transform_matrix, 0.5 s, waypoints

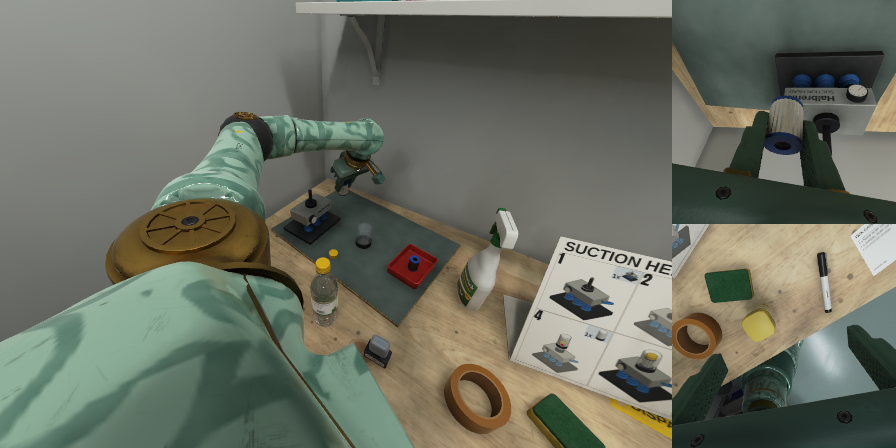R 465 -148 297, 0 0 -100, 9 -100 0, 110. L 405 663 196, -4 44 -90, -99 -12 -1, 29. Base. Head 62 41. Camera 69 75 617, 36 67 -65, 88 -47 0
right matrix: 0.996 0.092 0.000 0.465 0.092 -0.996 0.000 -0.148 0.000 0.000 -1.000 0.297; gripper: 0.110
left matrix: 0.116 -0.992 -0.045 0.405 -0.890 -0.124 0.439 0.663 -0.441 -0.011 -0.898 0.196; gripper: 0.029
base: 0.000 0.000 0.000
head: 1.084 0.707

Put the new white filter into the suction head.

right matrix: 0.996 0.092 0.001 0.465 0.092 -0.996 -0.001 -0.148 0.001 0.001 -1.000 0.297
left matrix: 0.497 -0.834 -0.239 0.320 -0.750 -0.551 0.366 0.738 -0.437 -0.002 -0.899 0.213; gripper: 0.001
